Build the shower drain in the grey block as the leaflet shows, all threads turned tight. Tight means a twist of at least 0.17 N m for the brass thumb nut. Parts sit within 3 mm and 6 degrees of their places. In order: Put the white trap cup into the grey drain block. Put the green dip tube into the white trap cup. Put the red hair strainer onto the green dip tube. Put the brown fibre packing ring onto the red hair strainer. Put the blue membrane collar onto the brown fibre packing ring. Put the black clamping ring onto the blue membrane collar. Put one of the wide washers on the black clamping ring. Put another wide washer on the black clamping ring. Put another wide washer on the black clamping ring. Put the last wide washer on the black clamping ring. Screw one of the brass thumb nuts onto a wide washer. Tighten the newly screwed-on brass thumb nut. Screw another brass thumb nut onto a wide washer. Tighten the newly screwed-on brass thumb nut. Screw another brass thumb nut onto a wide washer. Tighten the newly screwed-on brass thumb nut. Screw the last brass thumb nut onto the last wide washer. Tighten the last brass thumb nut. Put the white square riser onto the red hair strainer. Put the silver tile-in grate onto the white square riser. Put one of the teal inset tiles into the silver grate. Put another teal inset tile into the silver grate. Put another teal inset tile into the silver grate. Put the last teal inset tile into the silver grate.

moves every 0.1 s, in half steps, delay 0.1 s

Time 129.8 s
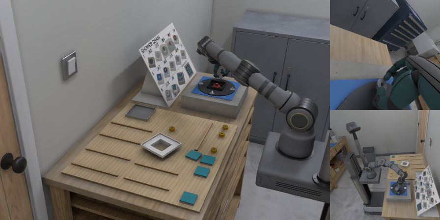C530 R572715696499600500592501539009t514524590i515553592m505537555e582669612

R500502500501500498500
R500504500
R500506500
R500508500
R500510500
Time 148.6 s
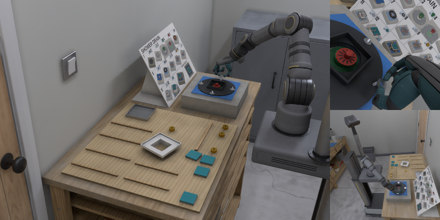C530 R573714698500600499407500537008t515524590i515552591m506537555e632628633

R497500497
hold
hold
Rt499504499m500501499
hold
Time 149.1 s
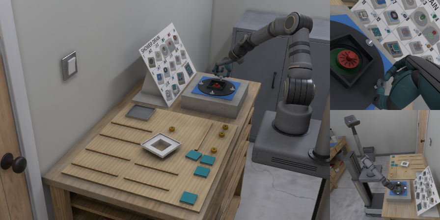C530 R572714697500600500407500537008t515524590i515552591m506537555e631627633

R497502501
R497504501
R498508499500502500500
R500510500
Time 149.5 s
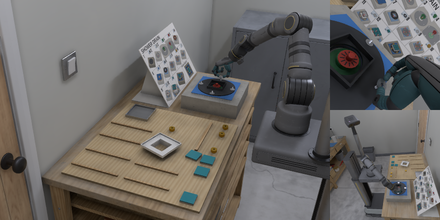C530 R572715697500600500407500537009t515524591i515552592m506538554e631627633

R500510500
R500512500
R500512500
R498512499
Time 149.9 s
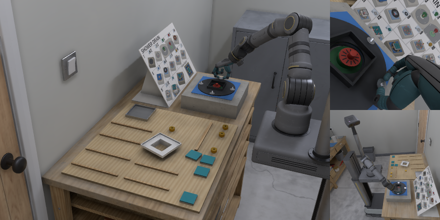C530 R572716697500600500407500538009t515524591i515552592m506538554e631628634

R497510501
R498508499
hold
R500502500
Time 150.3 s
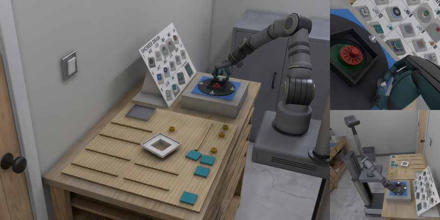C530 R572718697500600500407500538009t514524591i515552592m506538554e632628634

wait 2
Rt500502499i500497499
Rt500501500i500499500
Rt500499500i500501500
Rt500498500i500502500
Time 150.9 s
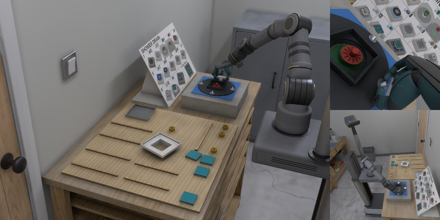C530 R572718697500600500407500538009t515524591i515552592m506538554e632628635

Rt500497500i500503500
Rt500496500i500504500
Rt499495500i499505500
Ri499505500
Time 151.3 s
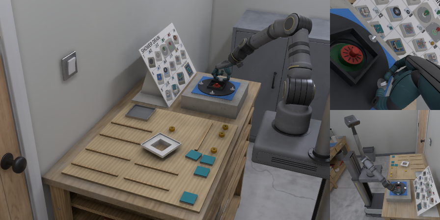C530 R572719697500600500407500538013t514521590i515555591m506538554e632629635

Rt499497500
hold
Rt500501500i499502501m500499505
Ri500499500m500499508
Rt500504499i500497499m500499505
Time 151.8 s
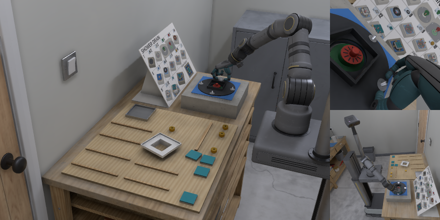C530 R572719697500600500407500538018t513518590i514559591m506537555e632629635

Rt501504499i501496499m500500499
Rt501501500i500501501m500500502
hold
R498496499t500499501
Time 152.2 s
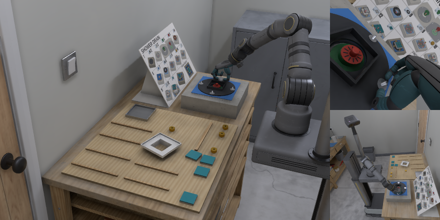C530 R572719697500600500407500538013t514521590i515556590m506537559e632629635

R498490499
R498480499
R500470500
R499464502
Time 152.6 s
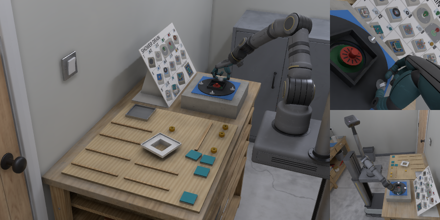C530 R572717697500600500407500538015t514520591i514559592m506537562e631628634

R499464502
R498468499
R498472499
R500480500
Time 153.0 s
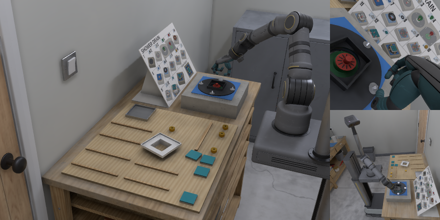C530 R572711697500600500407500538015t514520591i514559592m506537562e631625631

R500488500
hold
hold
hold
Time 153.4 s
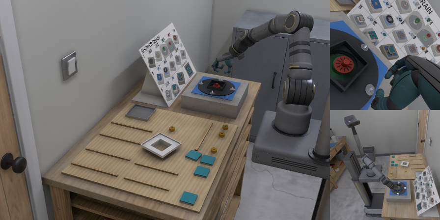C530 R572709697500600500407500538015t514520591i514559592m506537562e631624630

hold
hold
R497500501
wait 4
B498507500
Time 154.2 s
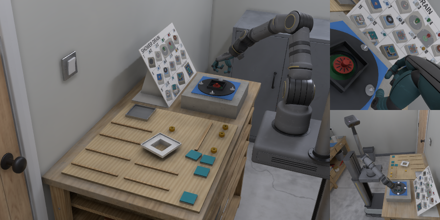C530 R572709697500600500407500538015t514520591i514559592m506537562e631625630

B493520500
B488535501
R499496491 B485544501
B485545501
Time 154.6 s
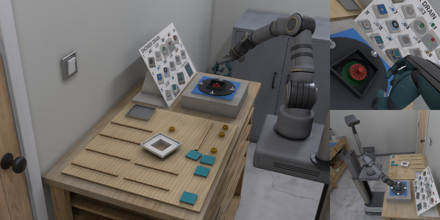C530 R571709686500600500407500538015t514520591i514559592m506537562e630624622

B487539500
B492526500
B497511500
hold
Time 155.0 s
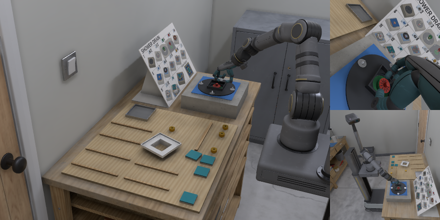C530 R571708670500600500407500537015t514520591i514559592m506537562e629625604

hold
hold
hold
hold
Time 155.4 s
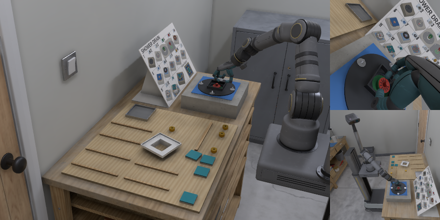C530 R570709671500600500407500537015t514520591i514559592m506537562e629625604

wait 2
Rt500497503i499504505m499500504
Rt500490511i500514512m499505521
Rt501481513i501524512m498525537
Rt500476510i503524507m500545537
